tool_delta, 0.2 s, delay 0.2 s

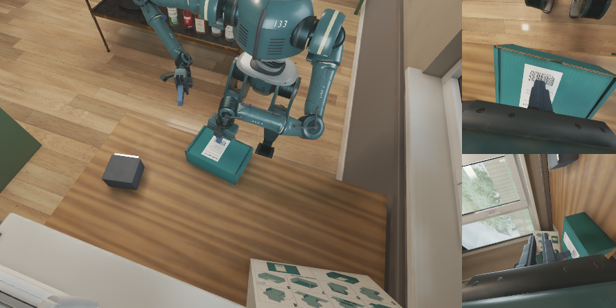R -171 781 699, 1 11 -99, 0 99 11, 13. L -11 877 581, -15 99 2, 87 14 -47, 0. Base. Camera 1722, 4 86 51, 100 -4 0

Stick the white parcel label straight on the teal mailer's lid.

R500500501500500500500 L510503519500500500500 B500500500
